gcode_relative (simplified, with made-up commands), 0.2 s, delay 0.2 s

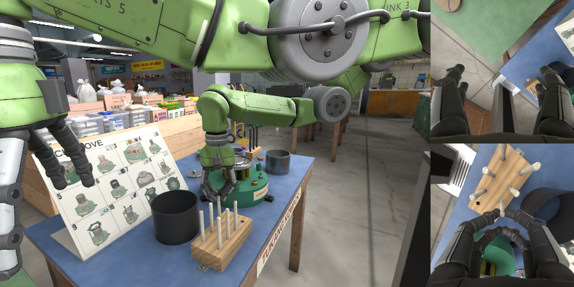R 390 89 882, 0 0 -100, 84 55 0, 4, tips 18 -9 147, 18 11 147, -18 5 146, -18 -6 146. L 383 472 1059, 0 0 -100, 64 -77 0, 126, tips 18 74 147, 18 -74 147, -18 -74 147, -18 74 147. Base. Camera 111 544 1186, 51 -82 -28, -85 -52 -4

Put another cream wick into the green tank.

T1 G91 G1 X-0.2 Y-3.2 Z31.0 A0.0 B0.1 C-0.4 S0.0
T1 M100 (thumb) 0.0 -0.9 -0.2
